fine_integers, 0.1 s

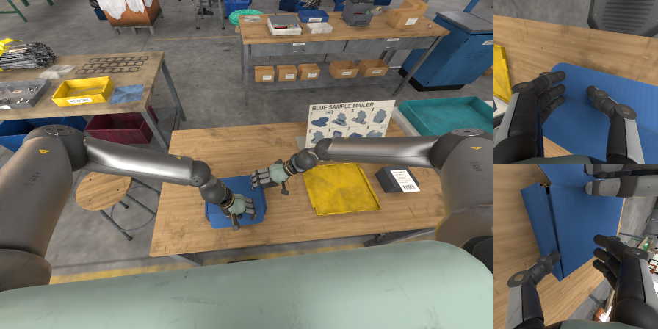R 475 -102 897, 2 68 -73, -4 73 68, 53, tips 0 -34 144, 23 36 147, 0 36 147, -23 36 147. L 359 -26 876, -5 -40 -92, -10 91 -39, 32, tips 0 26 145, 23 -24 146, 0 -24 147, -23 -24 146. Base. Head -6 56. Camera 123 -9 1584, 56 -6 -83, -10 -99 0
47459,-10220,89674,-486,28958,11363,5287,0,-3427,14372,2303,3602,14690,0,3629,14671,-2303,3579,14659,35866,-2617,87636,1346,-30061,6232,3240,0,2611,14512,2303,-2429,14638,0,-2399,14668,-2303,-2431,14637,0,0,0,-1046,9762

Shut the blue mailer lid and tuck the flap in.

47000,-9708,88414,-1039,29794,9353,7449,0,-5576,14463,2303,3609,14684,0,3600,14668,-2303,3548,14669,35560,-2620,86877,1365,-30064,6226,3288,0,2652,14522,2303,-2461,14646,0,-2431,14676,-2303,-2418,14664,-2,-1,-3,-1029,9763
